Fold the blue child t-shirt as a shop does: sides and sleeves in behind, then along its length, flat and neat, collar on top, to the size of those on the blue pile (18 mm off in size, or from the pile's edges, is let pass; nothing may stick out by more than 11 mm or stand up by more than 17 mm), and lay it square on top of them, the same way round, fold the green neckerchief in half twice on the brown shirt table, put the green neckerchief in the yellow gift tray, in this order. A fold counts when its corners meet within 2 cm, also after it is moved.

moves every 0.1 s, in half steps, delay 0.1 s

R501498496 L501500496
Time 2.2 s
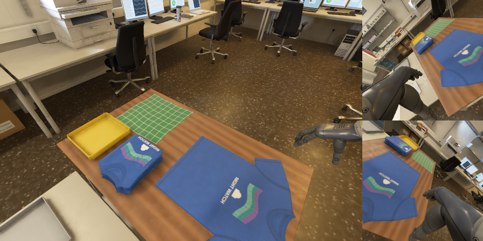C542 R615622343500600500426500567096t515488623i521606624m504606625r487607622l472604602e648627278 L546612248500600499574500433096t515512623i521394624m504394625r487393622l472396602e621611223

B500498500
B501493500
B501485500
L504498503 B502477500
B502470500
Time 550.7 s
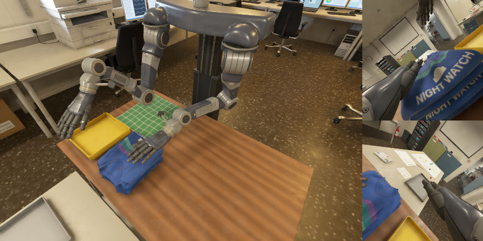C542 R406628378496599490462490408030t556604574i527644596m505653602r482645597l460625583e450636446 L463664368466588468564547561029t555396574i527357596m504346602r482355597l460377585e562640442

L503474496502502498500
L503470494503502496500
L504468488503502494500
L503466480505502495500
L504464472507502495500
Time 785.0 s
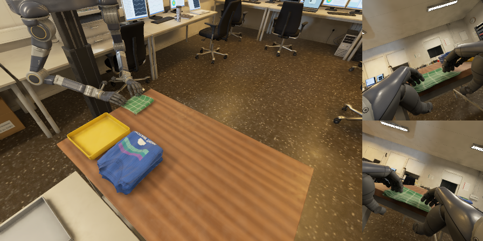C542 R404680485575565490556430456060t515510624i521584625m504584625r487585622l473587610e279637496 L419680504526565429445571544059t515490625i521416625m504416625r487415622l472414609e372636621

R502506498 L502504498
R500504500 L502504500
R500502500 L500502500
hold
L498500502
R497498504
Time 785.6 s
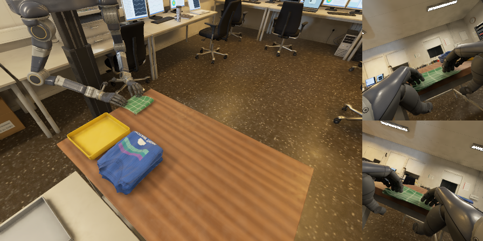C542 R405681484575565490556430456060t515510624i521584625m504584625r487585622l473587610e280637496 L420680503527565429445571544059t515490625i521416625m504416625r487415622l472414609e372637620

R495498505 L495500503
R493500505 L493500505
R493500505 L493498507
R493500507 L493498507
R493500507 L493500507
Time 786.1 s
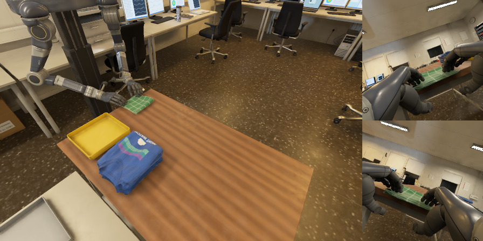C542 R404680485575565490556430456060t515510624i521584625m504584625r487585622l473587610e279637496 L419680504527565429445571544059t515490625i521416625m504416625r487415622l472414609e372636621

R493500505 L493500505
R493500503 L493500503
R495498503 L495500503
hold
hold
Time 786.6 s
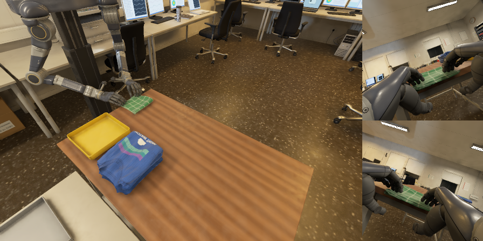C542 R402680486575565490556430456060t515510624i521584625m504584625r487585622l473587610e278636496 L417681506527565429445571544059t515490625i521416625m504416625r487415622l472414609e371636622

hold
R500498500500500498500 L500496500
R500496500498500498500l500499500 L500494500498500500500
R500492500e501500492 L500492500498500498500
R500490500498500498500t500501500i500499500m500499500r500499500 L500492500498500498500i500501500r500503500l501502500
R500492500497500495500 L500490500496500497500t500499500r500501500l501500500
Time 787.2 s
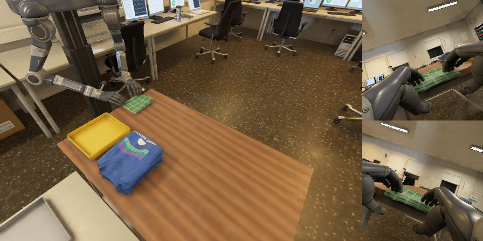C542 R402679486576564490555429457060t515510624i521584625m504584625r487585622l473586610e278636494 L417679505527564428445572544059t515490625i521416625m504416625r487415622l472414609e371636622

R500492498m501500500r500497500l500498500 L500492498497500495500t500501500r500502500l500501500
R502494498497500495500m500499500r500499500l500499500 L502496498497500495500t500496500i500503500m500501500r500505500l500505500
R504498499497500495500t500501500i500499500m501500500r500499500l500499500 L502496498497500495500t500498500i500501500m500502500r500501500l500501500
R505500497495500493500t500506500i500497500m500499500 L505498497495500493500t500496500i500503500r500505500l500504500
R505498495493500493500t500502500m500498500r500499500l500499500 L507500495493500493500t500499500i500501500m500502500r500499500l500499500
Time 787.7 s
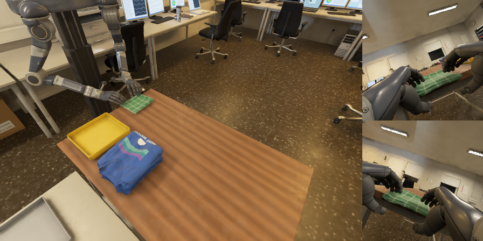C542 R403678486578561488552425459057t515511624i521583625m504583625r487583622l473584610e279637493 L418678505530561426448575541055t515488625i521419625m504418625r487419622l473417610e373636621

R507498495493500493500t500505500i500497500 L509500495493500493500t500496499i500503500
R509500493493500491500t500501500m500497500r500498500l500498500 L509500493493500491500t500500499i499500500m501500500r500499500l500499500
R509500493491500491500t500504500i500498500m500499500 L507500493491500491500t500496500i500503500m500502500
R509500493491500491500t500500501m500498500r500497500l500498500 L509500493491498491500t500500501i500500501m501500500r500502500l500502500
R507500493493500491500t500504500i500498500m500499500 L507500493493500491500t500495500i500502500m500501500
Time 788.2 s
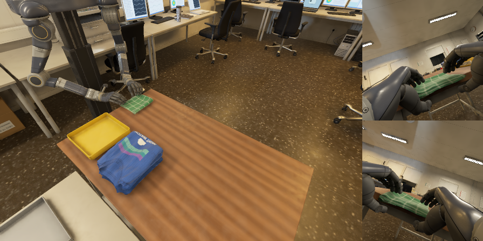C542 R406678484583553484545418464049t515516624i521579625m504580625r487581622l473582610e283639492 L421678503534553422455582536049t515484624i521422625m504420625r487420622l472418610e376638618

R507500495493500491500t499500500m500497500r500497500l500499500 L507498495493500491500t500499500i500501500m500503500r500502500l500502500
R507498495493500491500t500504499i500498500m500499500l500499500 L507498495493500493500t500496499i500503499m500502500
R505498497495500493500t500499500m500497500r500498500l500498500 L505498495495500493500t500501500i500501500m500503500r500502500l500502500
R503498496497500495500t500504500i500498500m500499500 L503498496497500495500t500497500i500502500m500501500
R502498498496500497500t500500501m500497500r500498500 L502498498497500495500t500500501m500503500r500502500l500502500
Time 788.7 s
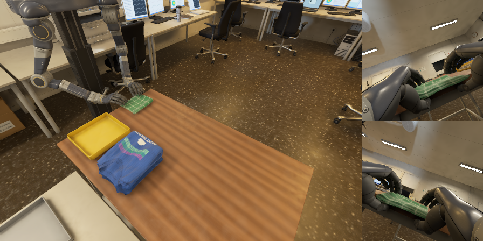C542 R408677482587546481539413469044t515518624i521577625m504577625r487577622l473580610e287640492 L423677501538546420461587531044t515482624i521424625m504422625r487422622l472421610e377640615

R500496500t500505499i500498500m500499500l500498500 L500496500t500496500i500502500m500501500
R498494502498500498500t501510498i500495499m500497499r500498500l500497500 L500494502t500491498i500505499m500502499r500506500l500506500
R498492502t501515497i500493499m500496499 L500492502t501485497i500508499m500504499r500506500
R498488502t501510499i500496500m500498500r500495500l500495500 L498490502t500489498i500505499m500503499r500505500l500505500
R498484502t501514497i500496500m500498500 L497484504496500497500t501484497i500505500m500504500r500503500
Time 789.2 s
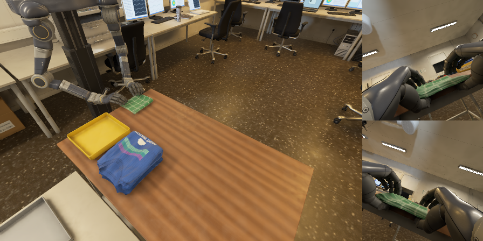C542 R408677482587545481538412470035t515521624i521570624m504573624r487575622l472576610e286640492 L423677501538545419462587531035t515479624i521431624m504426624r487429622l472427610e377640615

R495482503t501512498i500499500m500499500 L497480504t501487498i500502500m500502500r500502500l500502500
R495480505t501516497i500497500m500497500r500496500l500496500 L495480505t501482496i500503499m500503500r500502500l500503500
R493480505498502498500t500502500i500502501m500498501r501500500l500500499 L495478505t500496499i500496501m500501501r500498500l500498500
R496490501t499502500i500500501m500500501r500496500l500496500 L499488504t499499500
R500496500t499494501i500502501m500500501r500502500l500502500 L500496500l500498500
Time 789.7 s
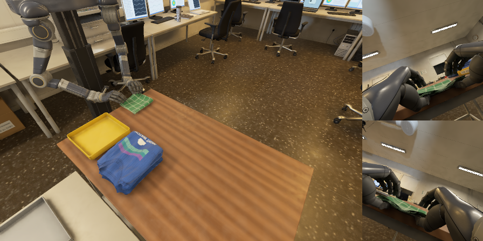C542 R407673482588543480537412470026t516529623i521568625m504571625r487569622l472571609e285639492 L422673501539543418463588529025t516472623i521434624m504430625r487431622l472429610e377639616

R500498500500498500500 L498498502
R498498502t500499500i500499500m500499500r500500499l501500500 Lr500503500l500503500
Rt500501500i500499500m500498500r500499500l500499500 Lt500494499i500503499m500501499r500507500l500506500
R497502504t500503500i500497500m500496500r500497500l500497500 L495502503t500496500i500504500m500503500r500503500l500502500
R498504502t500505499i500497499m500498499r500494500l500494500 Lt500496500i500502500m500501500r500503500l500503499
